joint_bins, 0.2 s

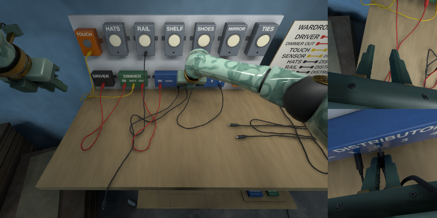R joints 92 15 -93 61 81 -72 76, 709 -105 60, 54 2 -84, -1 -100 -2, 10. L joints 138 66 -123 121 103 -80 78, 510 316 205, 52 0 -86, 0 -100 0, 27. Torso joints 310. Base. Head 0 45. Camera 159 0 468, 71 0 -71, 0 -100 0

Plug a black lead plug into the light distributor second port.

128 126 129 123 129 129 125 58 128 128 128 127 128 128 128 63 128 128 128 128 128 128
